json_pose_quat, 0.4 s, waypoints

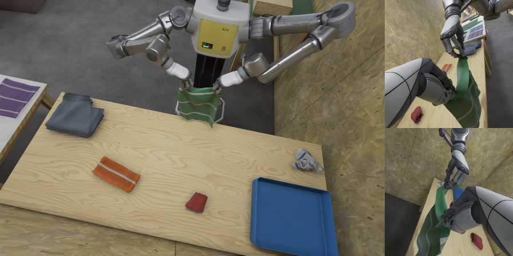R 481 -115 378, 0 21 -98, 24 95 21, 0, tips 18 45 134, 27 57 136, 6 59 133, -12 52 132. L 479 55 381, 0 -21 -98, -53 83 -18, 0, tips 18 -45 134, 24 -61 135, 10 -60 137, -11 -53 131. Base. Camera 1088 -35 1150, -43 -1 -90, -17 98 8
{"right": {"position": [0.481, -0.115, 0.378], "rotation": [0.013, -0.120, -0.987, -0.106], "gripper": 0.000, "thumb": [0.018, 0.045, 0.134], "index": [0.027, 0.057, 0.136], "middle": [0.006, 0.059, 0.133], "ring": [-0.012, 0.052, 0.132]}, "left": {"position": [0.479, 0.055, 0.381], "rotation": [0.027, 0.274, -0.956, 0.101], "gripper": 0.000, "thumb": [0.018, -0.045, 0.134], "index": [0.024, -0.061, 0.135], "middle": [0.010, -0.060, 0.137], "ring": [-0.011, -0.053, 0.131]}, "base": [0.000, 0.000, 0.000]}

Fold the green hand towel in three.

{"right": {"rotation": [0.013, -0.120, -0.987, -0.105], "thumb": [0.024, 0.089, 0.107], "index": [0.017, 0.027, 0.121], "middle": [0.006, 0.051, 0.129]}, "left": {"rotation": [0.027, 0.274, -0.956, 0.102], "thumb": [0.024, -0.088, 0.108], "index": [0.021, -0.037, 0.123], "middle": [0.006, -0.043, 0.128]}, "base": [-0.039, -0.091, -0.004]}
